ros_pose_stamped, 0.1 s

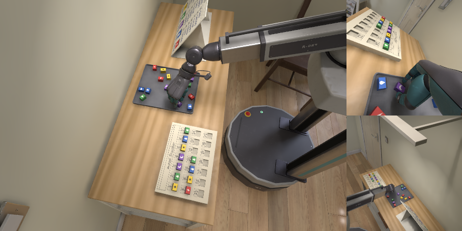R 630 260 30, 0 0 -100, 38 93 0, 13, tips 15 25 122, 15 70 123, 6 37 87, -9 31 78, -18 32 70. Base. Camera 496 779 855, 14 -47 -87, -95 -31 1
pose: {position: {x: 0.6295, y: 0.2600, z: 0.0303}, orientation: {x: -0.192, y: -0.981, z: 0.002, w: 0.002}}
gripper: {position: 0.0130}
thumb: {thumb_x: 0.0147, thumb_y: 0.0252, thumb_z: 0.1219}
index: {index_x: 0.0149, index_y: 0.0695, index_z: 0.1230}
middle: {middle_x: 0.0063, middle_y: 0.0367, middle_z: 0.0869}
ring: {ring_x: -0.0085, ring_y: 0.0311, ring_z: 0.0783}
little: {little_x: -0.0183, little_y: 0.0321, little_z: 0.0700}
base: {forward: 0.0000, left: 0.0000, turn_left: 0.000}

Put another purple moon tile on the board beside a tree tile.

pose: {position: {x: 0.6294, y: 0.2600, z: 0.0261}, orientation: {x: -0.192, y: -0.981, z: 0.001, w: 0.002}}
gripper: {position: 0.0059}
thumb: {thumb_x: 0.0147, thumb_y: 0.0300, thumb_z: 0.1219}
index: {index_x: 0.0149, index_y: 0.0648, index_z: 0.1229}
middle: {middle_x: 0.0063, middle_y: 0.0367, middle_z: 0.0870}
ring: {ring_x: -0.0085, ring_y: 0.0311, ring_z: 0.0781}
little: {little_x: -0.0179, little_y: 0.0322, little_z: 0.0703}
